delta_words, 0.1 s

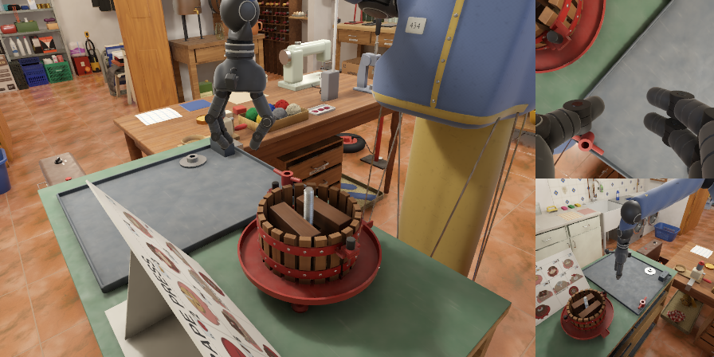R -75 312 737, -7 99 -8, -97 -5 23, 44, tips 0 -34 177, 15 33 178, -15 33 178. Base. Camera 520, -2 49 87, 100 4 0

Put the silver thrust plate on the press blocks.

R left 36 down 11 away 54 tipaway 1 cw 7 open 1t500499500i500500500m500500499 B500500500
